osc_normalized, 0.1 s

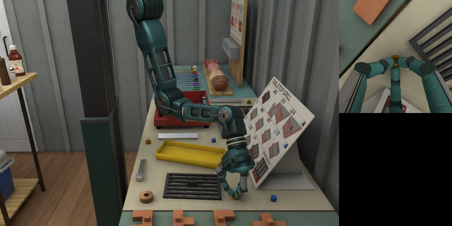R 361 -333 25, 1 0 -100, -24 97 0, 9, tips 0 -12 153, 12 7 154, -11 6 154. Base. Camera 171 -1103 627, -2 92 -39, 100 0 -3

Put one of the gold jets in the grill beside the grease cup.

[0.000, 0.000, 0.000, 0.000, 0.000, 0.000, 0.76, 0.000, 0.054, -0.044, -0.066, -0.038, -0.070, 0.063, -0.038, -0.072, 0.000, 0.000, 0.000]
